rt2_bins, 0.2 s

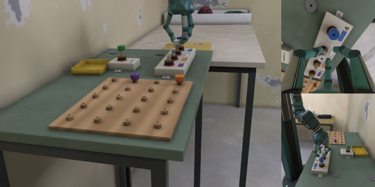R 466 -248 84, 0 0 -100, -97 -23 0, 34, tips 0 -25 152, 22 13 152, -22 13 152. Base. Camera -71 785 292, 54 -77 -34, -82 -57 -4

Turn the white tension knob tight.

0 133 134 127 128 128 128 196 128 128 128 128 128 128 128 128 128 128 128 128
